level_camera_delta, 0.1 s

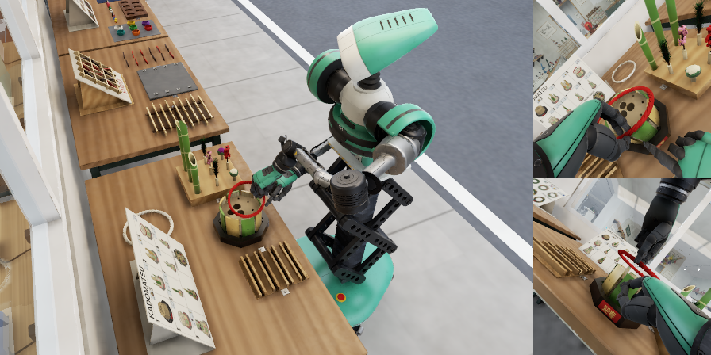R 27 1184 1153, -43 81 -40, -60 -59 -54, 0, tips 33 78 95, 28 106 124, 6 40 64, -10 37 59, -22 38 54. L -14 1077 1095, -1 100 0, 98 0 20, 7, tips 15 -36 123, 23 -57 126, 6 -58 125, -10 -43 56, -22 -42 51. Base. Camera 1241, 0 67 74, 100 0 0

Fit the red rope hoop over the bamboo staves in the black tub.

R496500499t500500500i501504498m500500500r501500500l501500500 L500515501500500503493t501492498i499506498m500503498r500500500l500500500 B500500500
